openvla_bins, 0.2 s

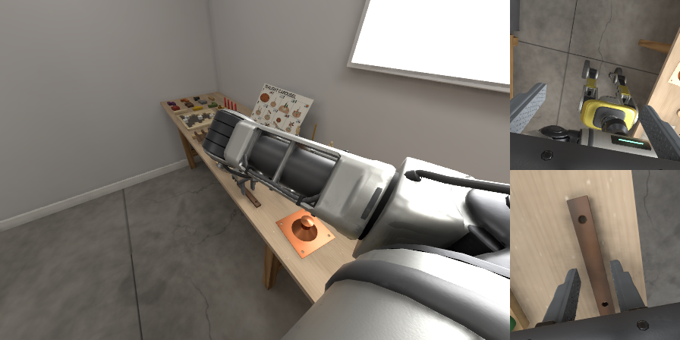R -29 81 712, 0 77 64, -83 36 -43, 36. L -277 -62 7, 0 77 64, 82 -37 44, 110. Base. Head -35 40. Camera 1371, 0 -77 -64

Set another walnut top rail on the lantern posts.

128 136 135 128 128 128 84 128 128 128 128 128 128 255 128 128 128 128 128
